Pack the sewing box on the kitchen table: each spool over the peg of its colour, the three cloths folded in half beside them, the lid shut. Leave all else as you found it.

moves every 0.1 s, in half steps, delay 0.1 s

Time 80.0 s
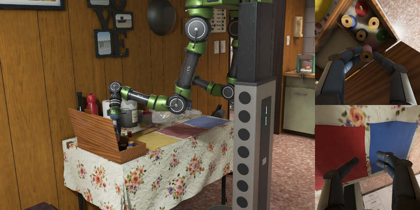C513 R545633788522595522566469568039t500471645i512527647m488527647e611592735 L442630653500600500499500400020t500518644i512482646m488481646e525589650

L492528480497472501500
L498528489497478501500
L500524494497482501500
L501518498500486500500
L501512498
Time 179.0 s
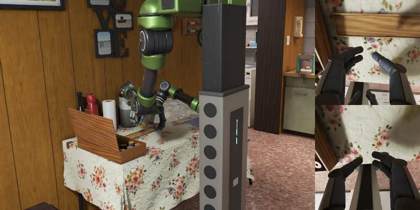C513 R498636698499600498572502569021t500480645i512518646m488518647e581602664 L468636729499600499572502569020t500519646i512482647m488482647e483588636

L518502503503500497500
R506500500 L508500501503500499500
hold
L501498498
hold
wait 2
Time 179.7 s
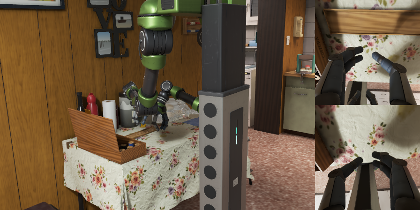C513 R500637698501600499572500569021t500480645i512518646m488518647e582602663 L470637730499600500572500569020t500519646i512482647m488482647e484588635

L500498496
hold
hold
L499500497
hold
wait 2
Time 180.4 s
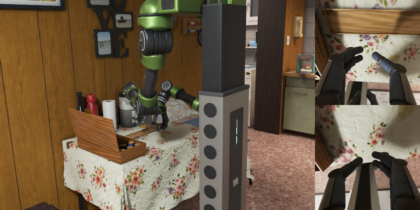C513 R500637698501600499572500569021t500480645i512518646m488518647e582602663 L470637730499600500572500569020t500519646i512482647m488482647e484588635

hold
B500496500
B499490500
B498482500
B497475500
L506498502 B497468500
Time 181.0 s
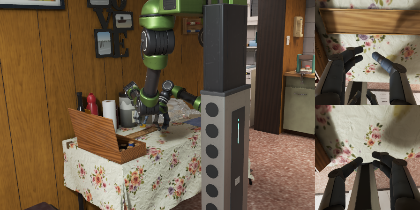C513 R503636701501600500572500569021t500480645i512518646m488518647e584602666 L473637733500600500572500569020t500519646i512482647m488482647e486588638

B496462500
B495456500
B494451500
B494446500
B494441500
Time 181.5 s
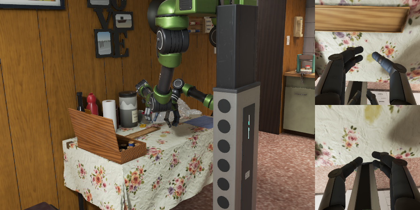C513 R522636719501600500572500569021t500480645i512518646m488518647e604602685 L492637751500600500572500569020t500519646i512482647m488482647e506588657

B494437500
B493435500
B493433500
B493432500
B493431500
